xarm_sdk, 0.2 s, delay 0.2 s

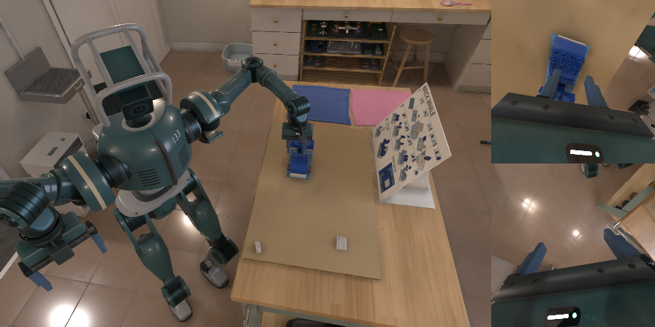R 339 -340 378, 0 0 -100, 0 100 0, 110. L 265 468 113, 0 1 -100, -78 -63 -1, 46. Base. Camera 854 -282 1008, -54 45 -71, 68 73 -5
right.set_servo_cartesian([339.2, -340.1, 378.3, -180.0, 0.0, 180.0])
right.set_gripper_position(850)
left.set_servo_cartesian([265.3, 468.4, 112.5, -179.7, 0.2, -51.0])
left.set_gripper_position(357)
base.move(0.0, 0.0, 0.0)

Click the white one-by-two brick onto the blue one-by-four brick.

right.set_servo_cartesian([339.4, -340.1, 377.8, -180.0, 0.0, 180.0])
left.set_servo_cartesian([314.6, 356.5, 111.5, -179.6, 0.5, -46.3])
left.set_gripper_position(213)
